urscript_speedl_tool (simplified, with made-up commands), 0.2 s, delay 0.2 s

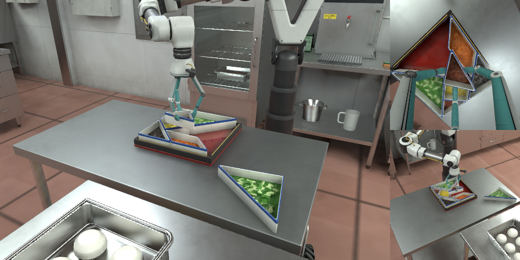R -42 417 988, 0 100 -1, -99 0 10, 52, tips 0 -32 199, 29 17 199, -28 17 199. Base. Camera 531, 0 44 90, 100 1 0

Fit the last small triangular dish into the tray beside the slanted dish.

speedl(in_tool([-0.004, -0.044, 0.030, 0.01, 0.00, -0.05]), a=5)
rq_move(200)
set_thumb([0.000, 0.000, 0.000])
set_index([0.000, 0.000, 0.000])
set_middle([0.000, 0.000, 0.000])
set_base([0.000, 0.000, 0.00])
